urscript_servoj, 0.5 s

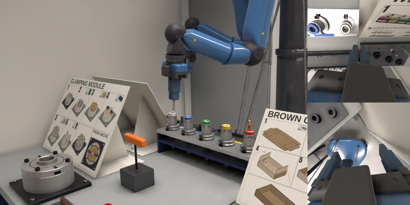R joints -8 -16 136 0 -109 -3, 347 -175 234, 18 3 -98, 20 -98 1, 94. L joints 18 6 107 5 -111 12, 455 316 197, 6 -7 -100, 46 -88 9, 7. Torso joints 784. Base. Camera 557 1497 427, -2 -98 -21, -100 3 -5
servoj([-0.1459, -0.2825, 2.3665, 0.0049, -1.8998, -0.0589]) # right
rq_move(0) # right
servoj([0.3111, 0.0997, 1.8665, 0.0930, -1.9334, 0.2044]) # left
rq_move(236) # left
set_torso([0.784])
set_base([0.000, 0.000, 0.0000])

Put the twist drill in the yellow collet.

servoj([-0.1470, -0.2823, 2.3664, 0.0038, -1.9000, -0.0583]) # right
servoj([0.6661, 0.0894, 1.9411, 0.0650, -1.9798, 0.1205]) # left
rq_move(255) # left
set_base([0.000, 0.000, -0.0002])
